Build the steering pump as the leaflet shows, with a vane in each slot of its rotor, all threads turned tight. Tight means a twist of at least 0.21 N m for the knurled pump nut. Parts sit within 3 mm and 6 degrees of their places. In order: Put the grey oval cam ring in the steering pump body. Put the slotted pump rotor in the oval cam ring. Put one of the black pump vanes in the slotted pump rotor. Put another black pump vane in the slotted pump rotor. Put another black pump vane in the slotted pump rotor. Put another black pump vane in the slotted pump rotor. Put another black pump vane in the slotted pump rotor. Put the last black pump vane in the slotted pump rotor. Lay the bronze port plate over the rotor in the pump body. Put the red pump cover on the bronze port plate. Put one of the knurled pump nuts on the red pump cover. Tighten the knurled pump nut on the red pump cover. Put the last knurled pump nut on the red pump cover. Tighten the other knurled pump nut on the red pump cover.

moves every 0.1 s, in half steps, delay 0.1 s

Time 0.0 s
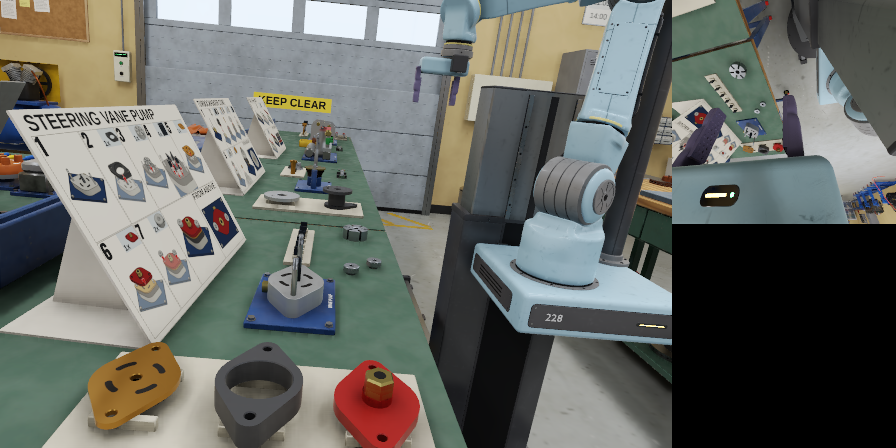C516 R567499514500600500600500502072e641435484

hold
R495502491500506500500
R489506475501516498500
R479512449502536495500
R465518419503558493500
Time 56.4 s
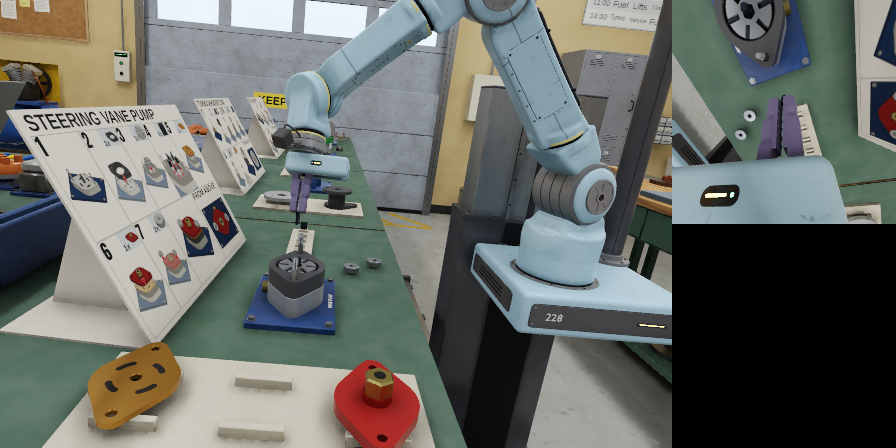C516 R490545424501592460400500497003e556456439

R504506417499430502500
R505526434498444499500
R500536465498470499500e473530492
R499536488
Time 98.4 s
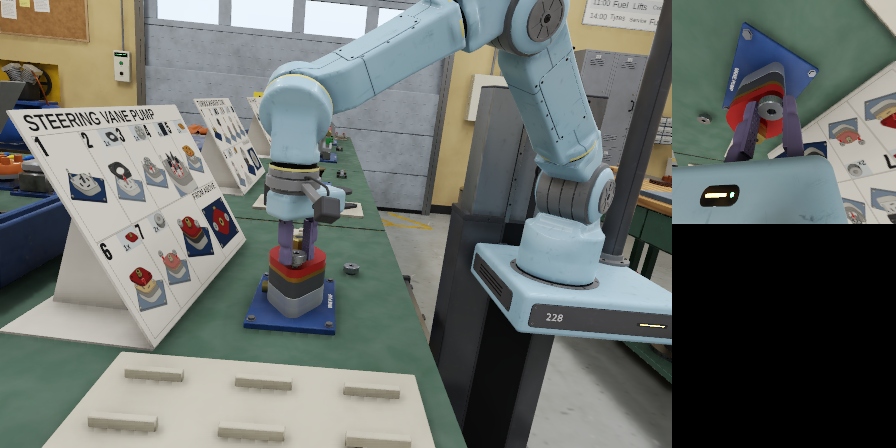C516 R490553389500600500414500449027e560468409

R494506515503612499500e509516474
R497506516503612499500
R500504515502612501500
R504504515502614501500
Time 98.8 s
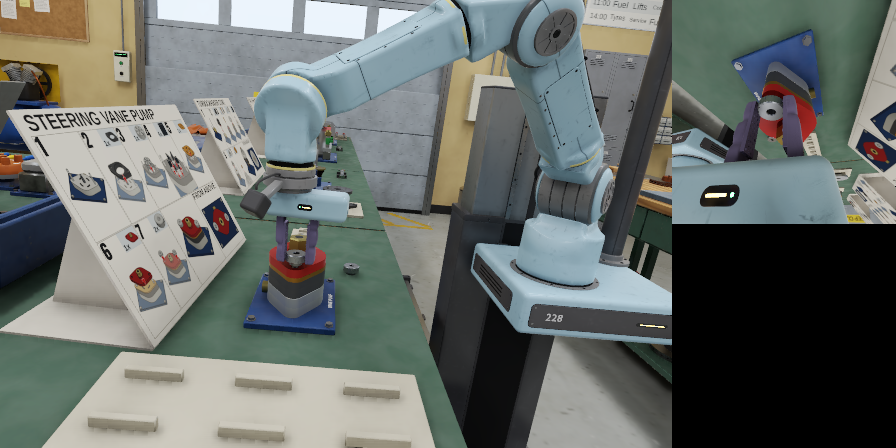C516 R490553391500600500402500520027e562470405

R506506511502612501500
R509506510502614501500
R510506507502614501500
R511504505503600499500
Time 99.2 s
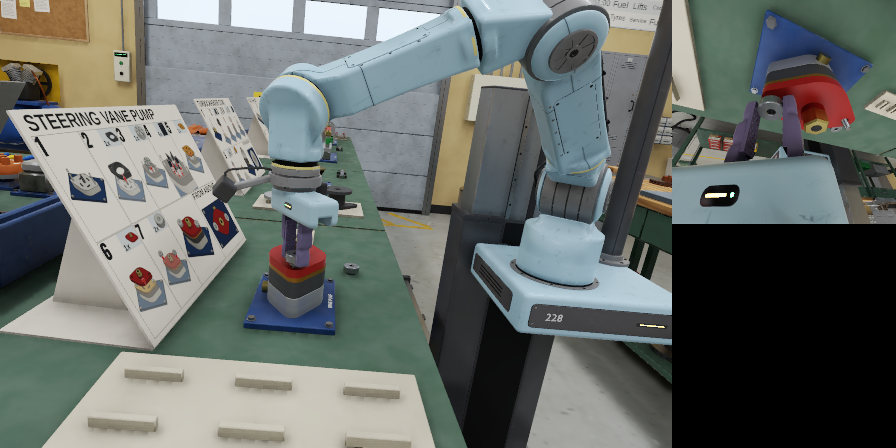C516 R491553394500600500452500588027e567474396

R508504501502580501500
R504504500500550500500
R502504501500520500500
R500504500
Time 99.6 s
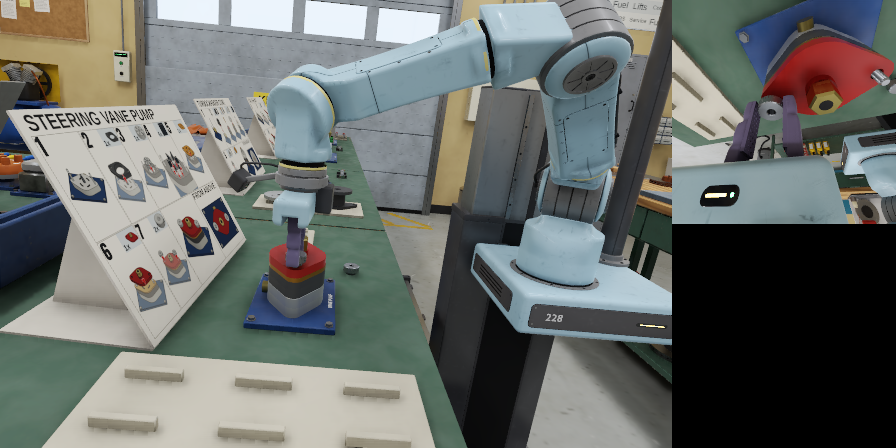C516 R493553394500600500511500599027e570479390

hold
R500504500500498500510
R499506502
R500504504
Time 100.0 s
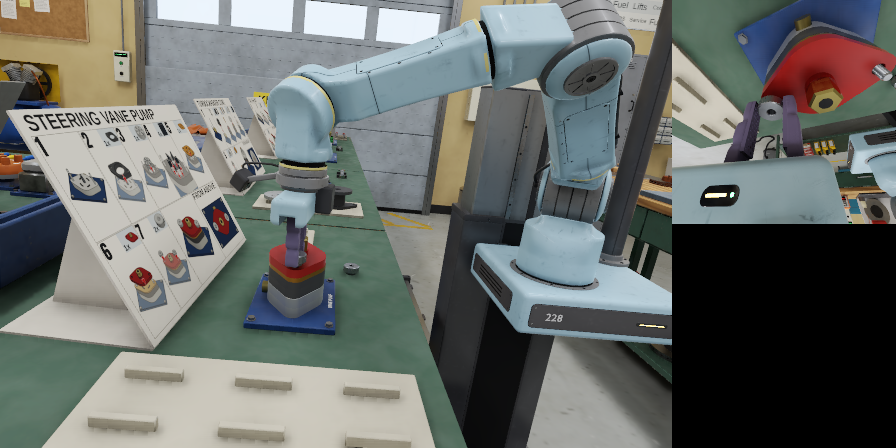C516 R493553394500600500512500599035e570479390

R498500505501484498500
R494498504500458500500
R488500501500428500500
R486502496500404500500
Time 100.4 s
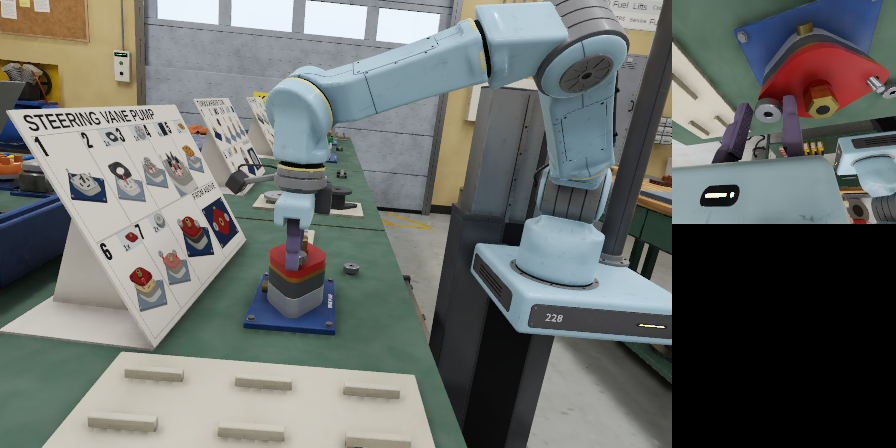C516 R492553395500600500497500600037e569477392

R484500493500390500500
R487500490500388500500
R490498487498388499500
R491500485498388499500
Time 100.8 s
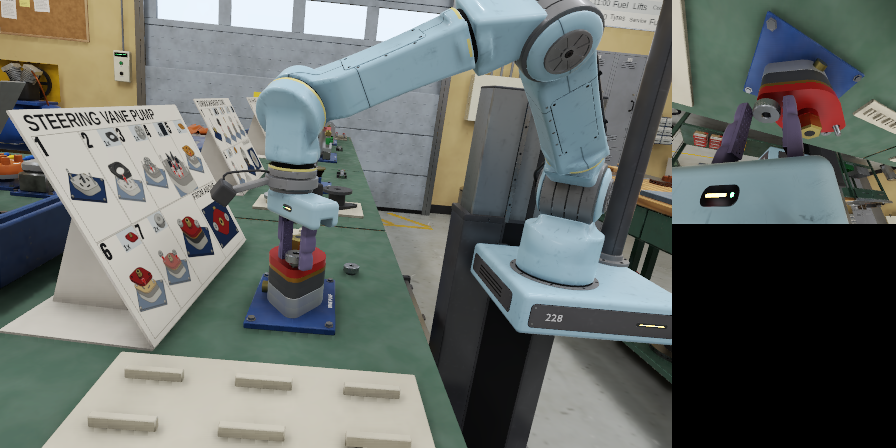C516 R489554393500600500420500560037e563472401

R494498484498388499500
R499500482500386500500
R503500484499388502500
R507500484498388499500
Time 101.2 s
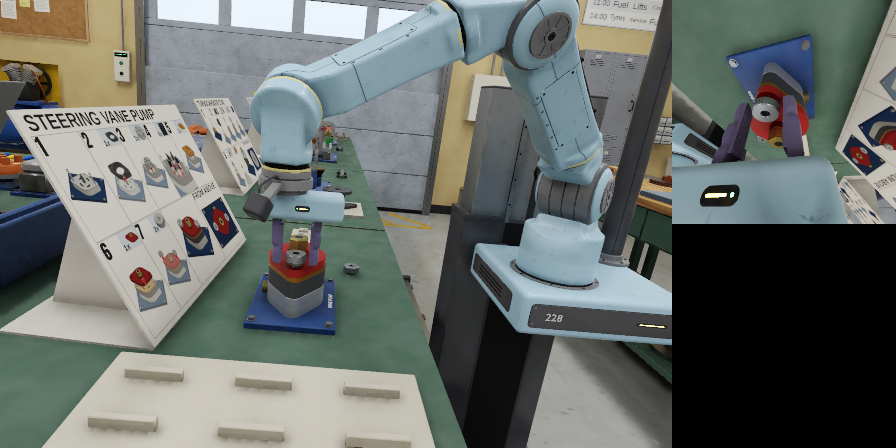C516 R488554390500600500403500477037e560469408

R510500487498388499500e485486535
R512500488500388500500e489484535
R515498491500388500500
R517498492500388500500
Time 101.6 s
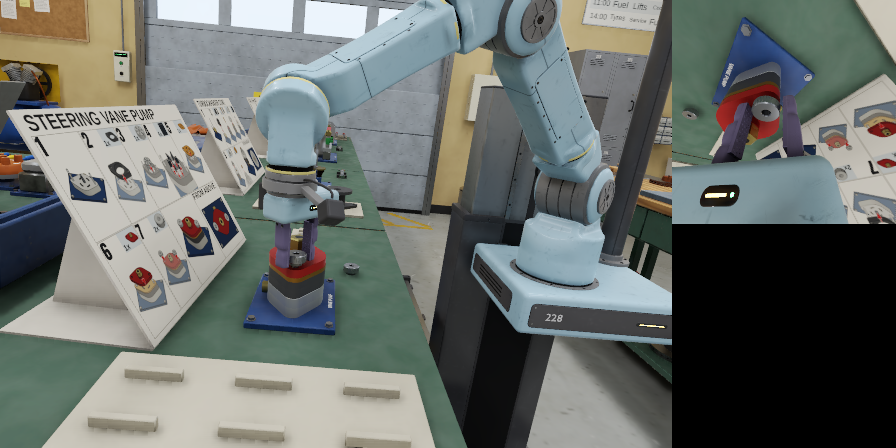C516 R490554387500600500444500417037e557467413

R516500498497388501500
R517502501497386501500
R517500505500386500500
R516498509500388500500
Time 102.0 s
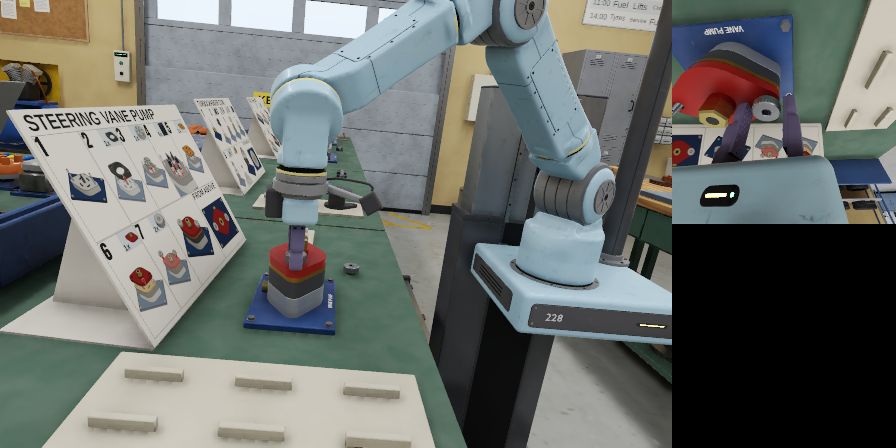C516 R494554387500600500538500407037e555463422

R512498512498388499500
R511500516497390501500
R506500516499388502500
R504500517499386502500
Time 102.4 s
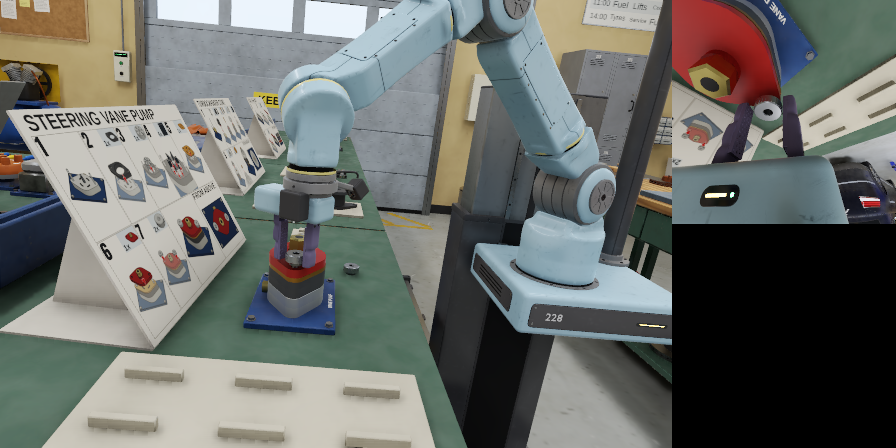C516 R497554389500600500590500457037e554461429

R499500517498388499500
R497498516498392499500
R494500515497392501500
R490500513499392502500
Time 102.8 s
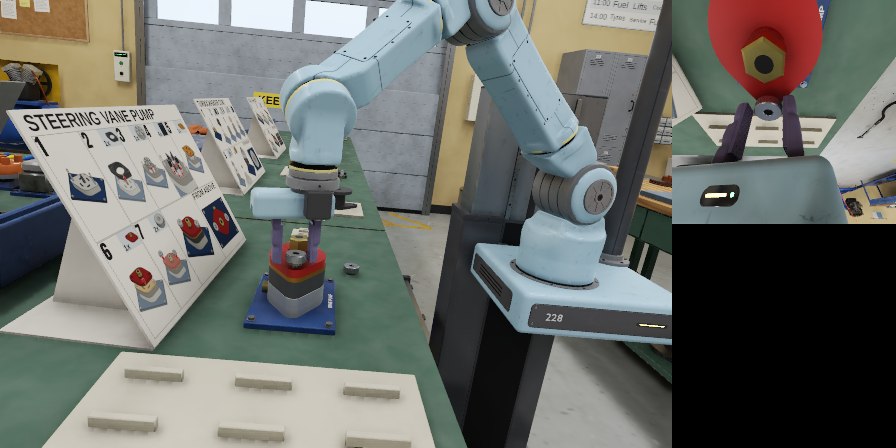C516 R497553393500600500587500549037e549462439

R486500511499394502500e477514538
R485500509498396499500
R486500507498402499500
R488500501499418502500
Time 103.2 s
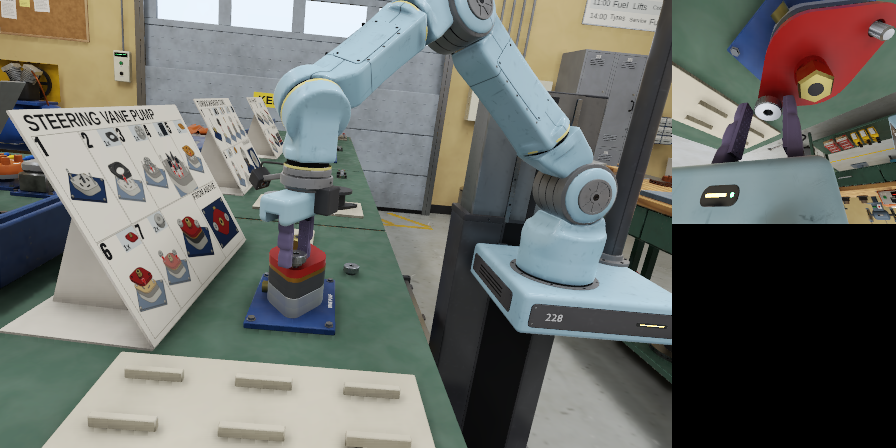C516 R494554395500600500525500597037e544465446

R491500500499440502500
R496500500500468500500
hold
hold
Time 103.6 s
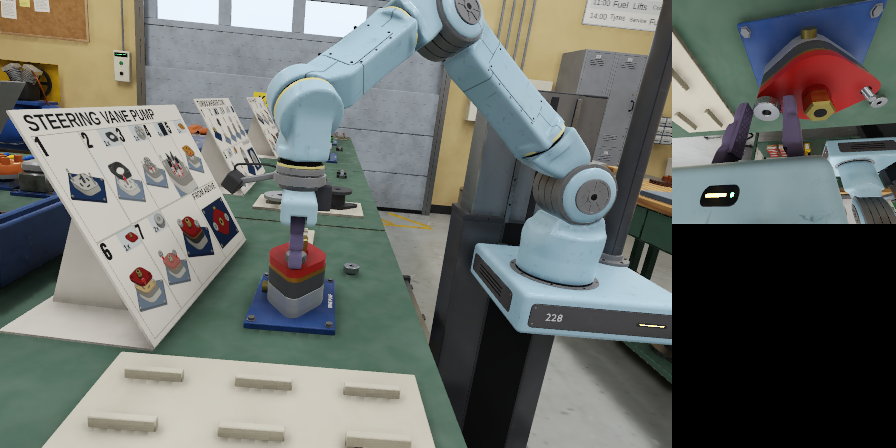C516 R492553395500600500488500599037e543466447

hold
R500500496498500499463
R501500492500504500500
R502500495500528500500
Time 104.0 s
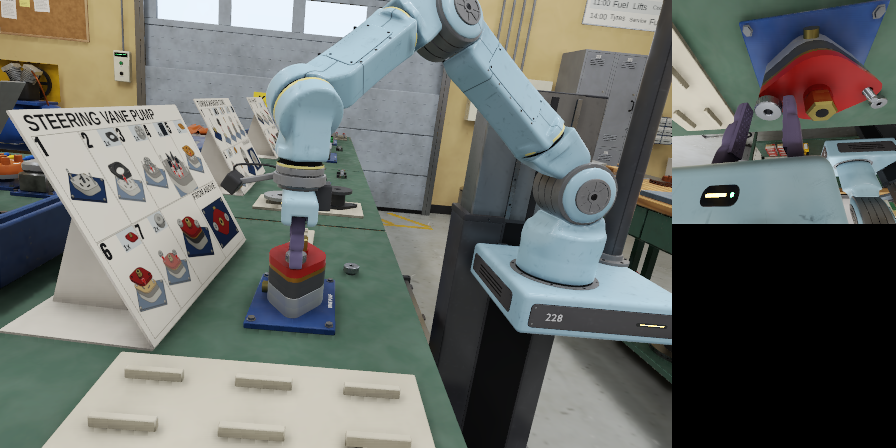C516 R492554394500600500489500599031e543467447

R506500496500554500500
R508500497501578498500
R511500496501596498500
R510500493502602501500
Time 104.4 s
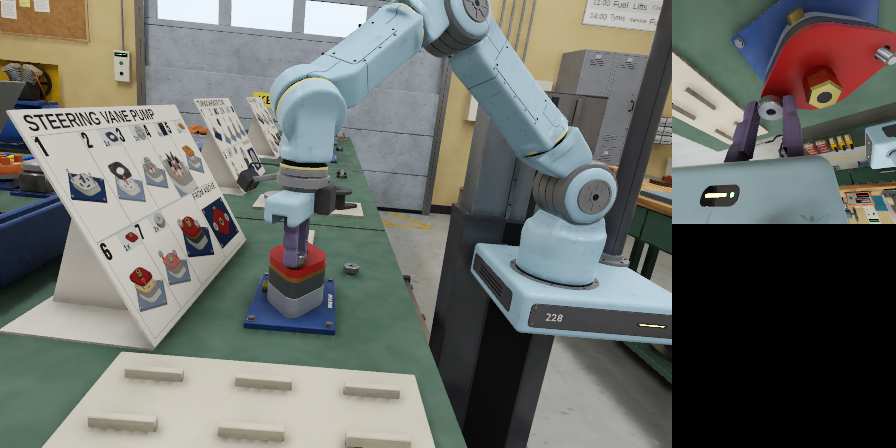C516 R494553394500600500543500590027e546464443

R508502491503608499500
R507502490503608499500e515494471
R504502486503608499500
R502502486501610498500
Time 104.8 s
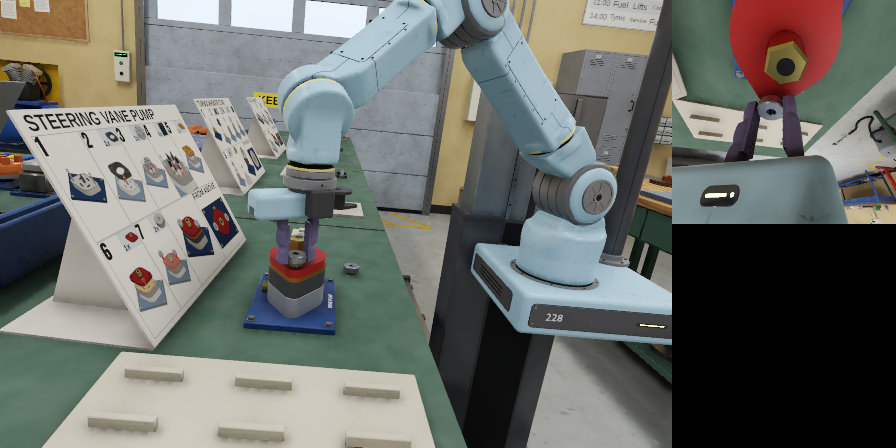C516 R496553392500600500595500531027e550462437

R498502484501612498500
R496502485503612499500
R493502486503612499500
R490502487500614500500
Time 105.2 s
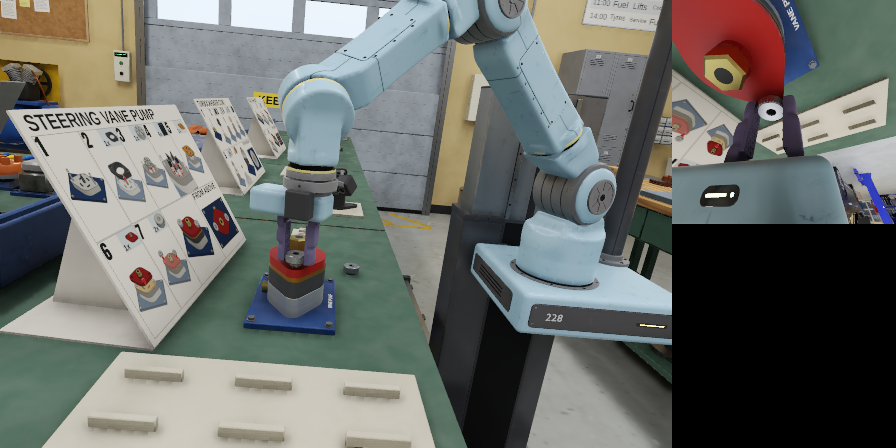C516 R496553390500600500591500458027e553462430

R487504490500614500500
R486504492502612501500
R485504495503612499500
R484504497501614498500
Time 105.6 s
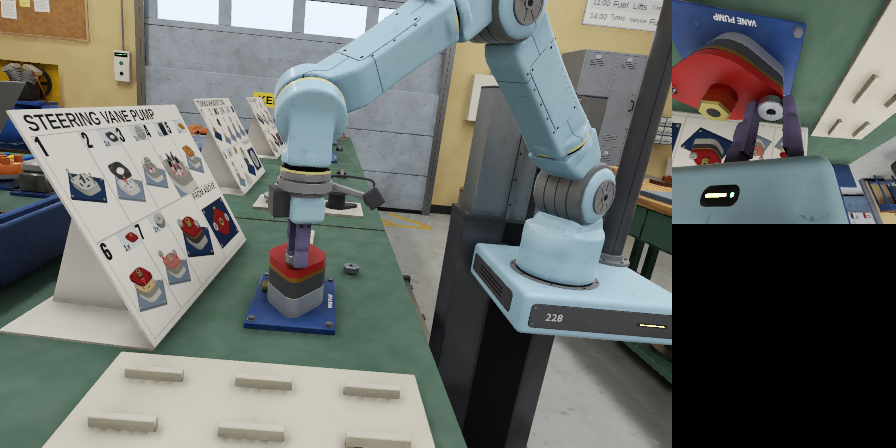C516 R494553387500600500516500401027e557464420

R482504501500612500500e504514471
R483504504502614501500e505512474
R486504507502612501500e507514470
R487504510502614501500
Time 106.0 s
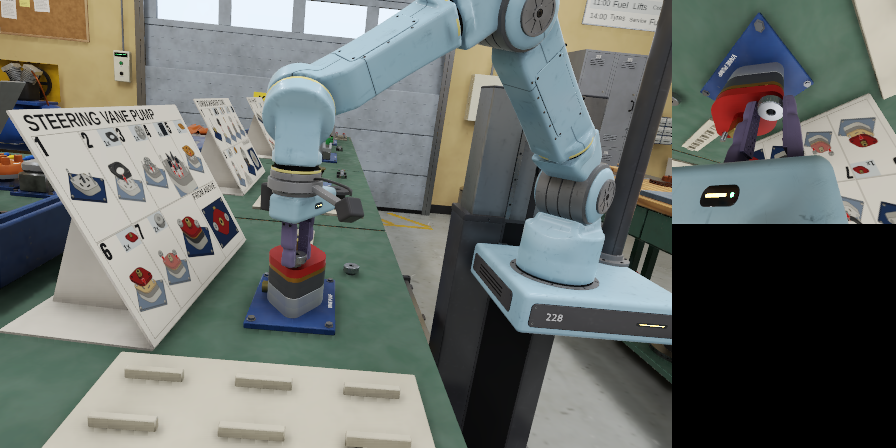C516 R491553388500600500444500417027e558466415

R489504510500612500500
R493504512500612500500
R494504513503614499500
R498504514503614499500
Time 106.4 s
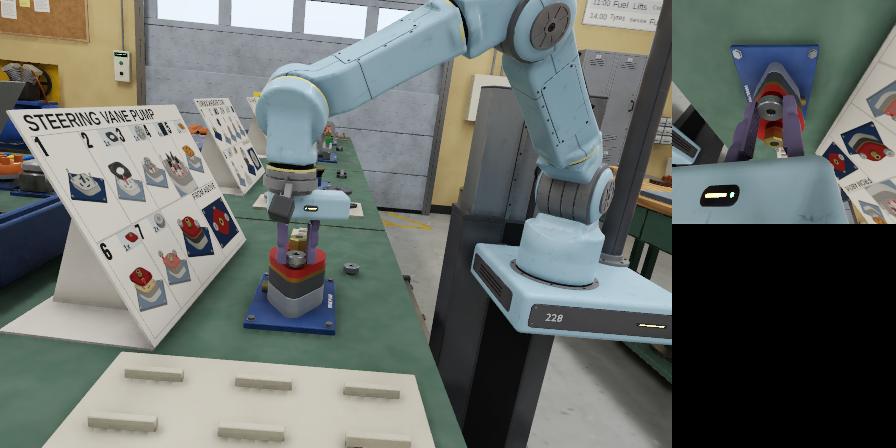C516 R490553391500600500400500499027e561469406

R501504513502612501500
R503504512502614501500
R506504511502614501500
R508504508502612501500
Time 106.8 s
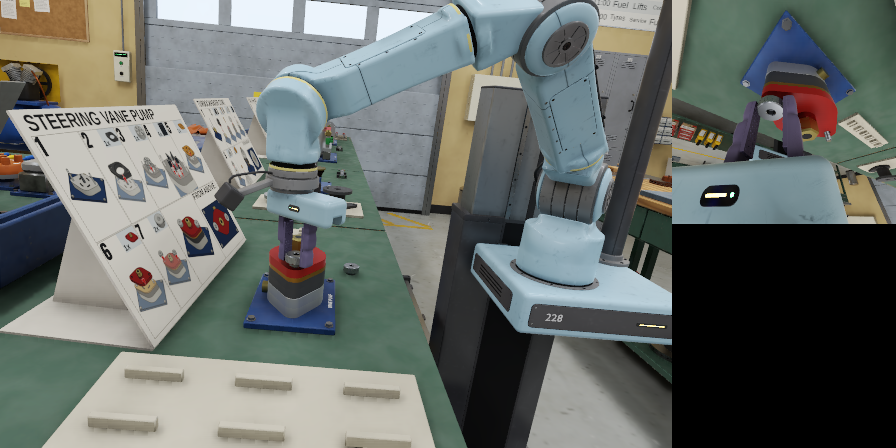C516 R491553393500600500426500568027e564472400

R510504507502614501500
R509504504502602501500
R508504501502580501500e514518473
R504504500502550501500e509512484
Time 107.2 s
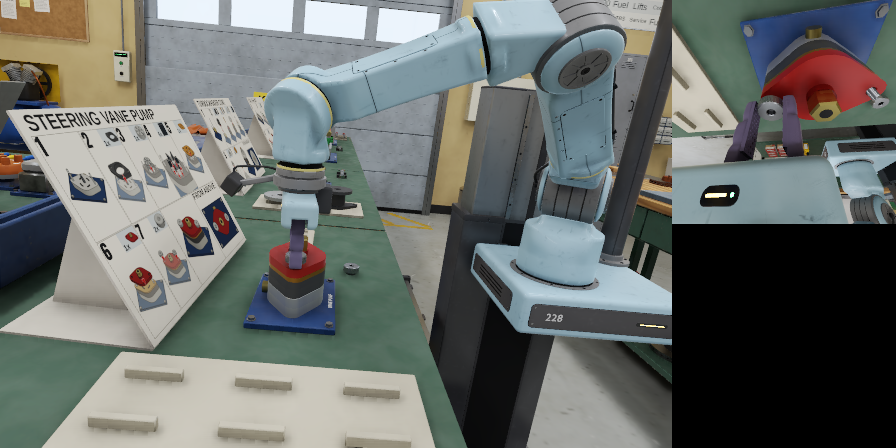C516 R493553394500600500502500600027e569477391

hold
R498504499500504500500
hold
R498504499500500500510
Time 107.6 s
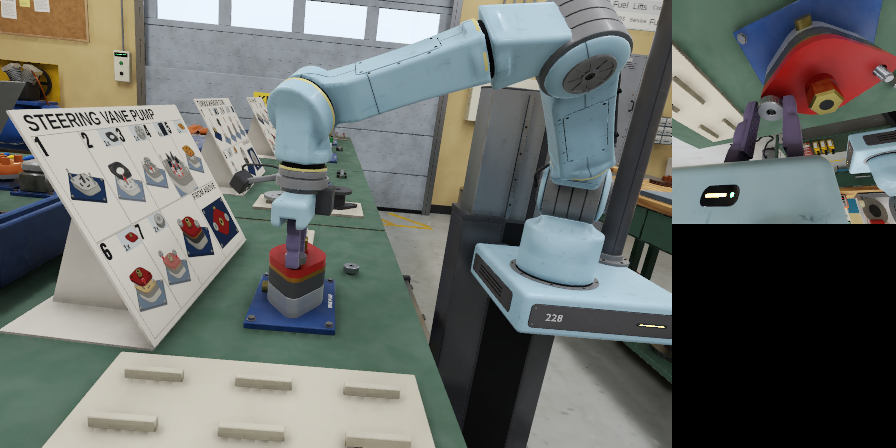C516 R493553394500600500511500599027e570478390

R499504502
R500504504
R498502505500482500500
R493500506500456500500
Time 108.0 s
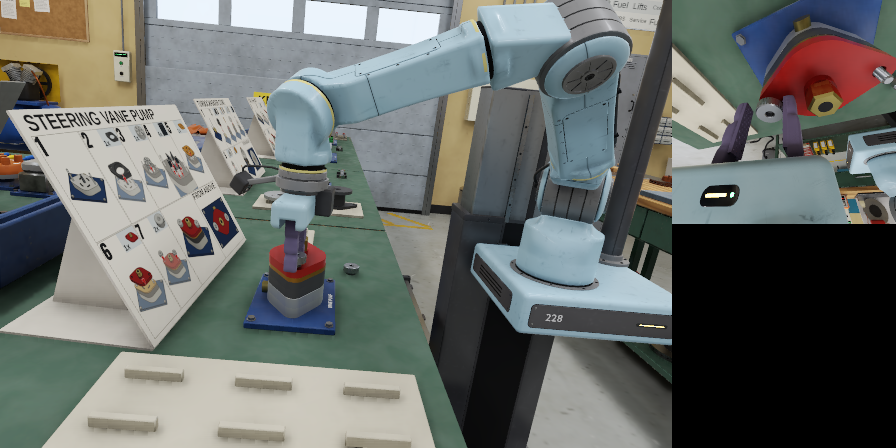C516 R493554395500600500510500599037e570478390

R488500501500428500500
R486500496500404500500
R485500494500392500500
R487498490498388499500
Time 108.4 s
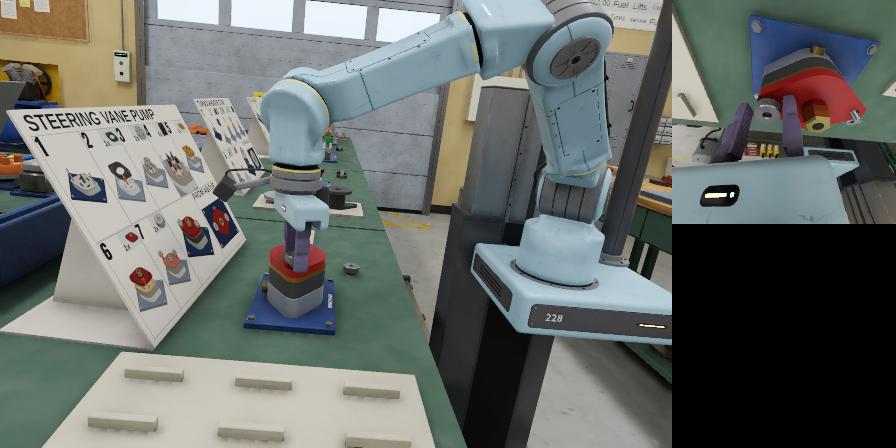C516 R490554394500600500443500582037e565474398

R489498486498388499500
R491500485500388500500
R494500484500386500500
R499500482498388499500
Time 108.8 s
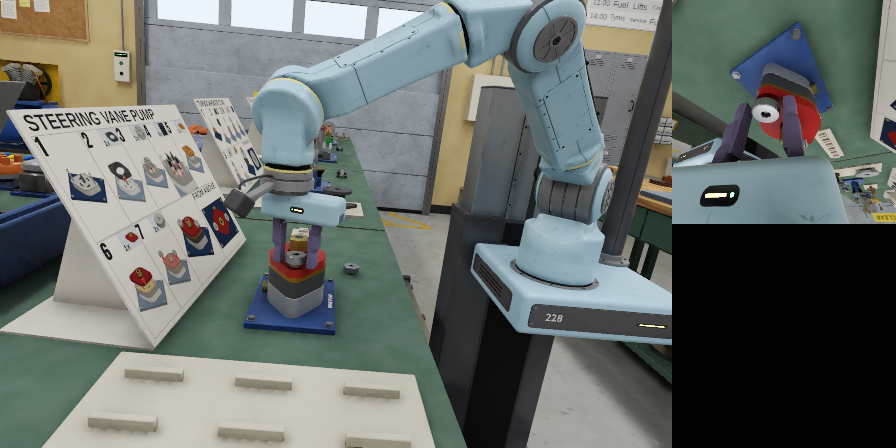C516 R488554392500600501402500520037e562471404

R503500484498388499500
R507500484500388500500
R508500486500388500500
R512498488498388499500
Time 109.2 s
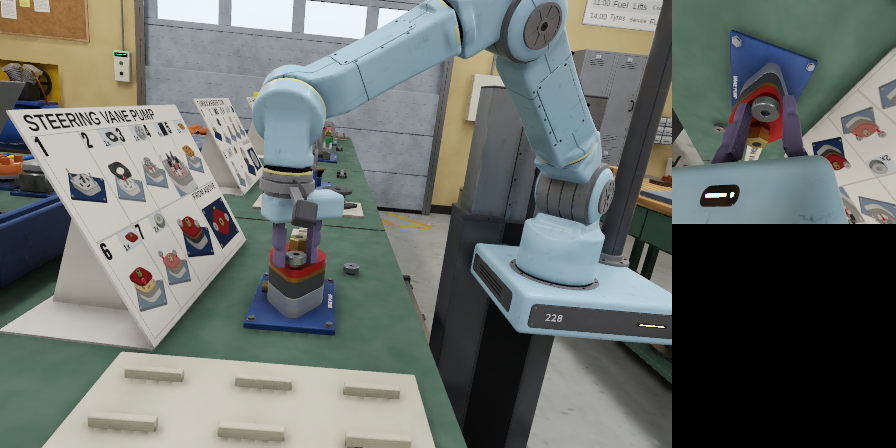C516 R489554388500600500421500439037e559469410

R515500491498388499500
R518500495499388502500
R519500497499388502500
R517500501498388499500
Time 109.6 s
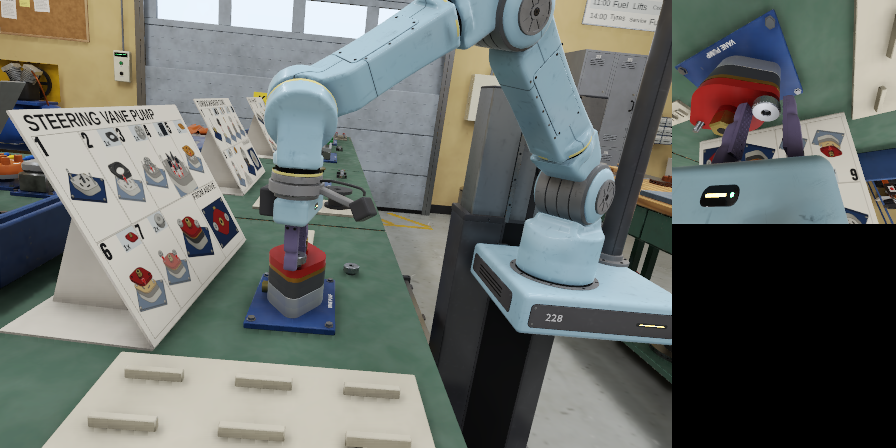C516 R493554386500600500494500400037e557466416

R515498505498386499500e486486542
R516498509499388502500e488486543
R514498513499386502500
R511500514500388500500
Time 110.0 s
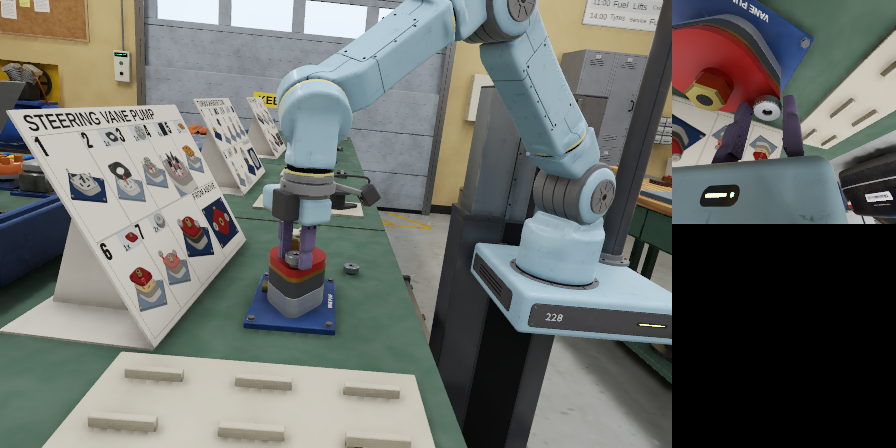C516 R496554388500600500572500431037e555462425

R506500516498386499500
R504500517498386499500
R499500517497388501500
R497500516497390501500
